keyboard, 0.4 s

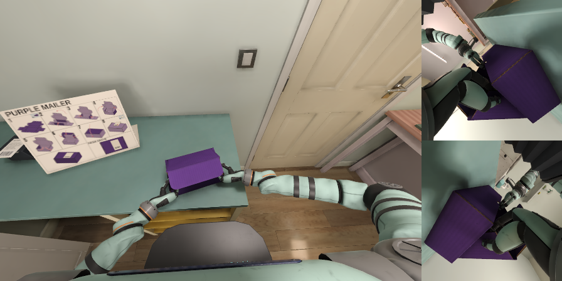R 32 530 296, -55 14 82, -83 0 -56, 5, tips 11 28 104, 17 46 105, 4 46 105. L -154 528 234, -5 13 99, -100 0 -5, 0, tips 12 -32 103, 17 -42 104, 4 -41 104. Base. Head -3 49. Camera 622, 0 77 63, 100 0 0

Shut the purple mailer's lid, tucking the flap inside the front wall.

R> r1 z53 thumb 1 -24 0 index 1 24 0 middle 0 23 0
